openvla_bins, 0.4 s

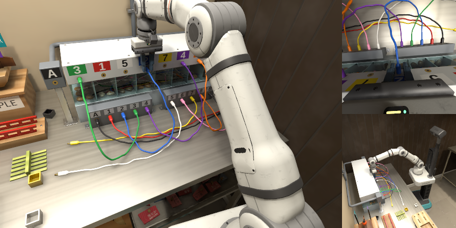R -97 -190 794, -6 77 63, -90 23 -37, 21. Base. Camera 615, 7 -75 -65

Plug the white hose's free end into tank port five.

97 153 67 132 103 106 49 128 128 128
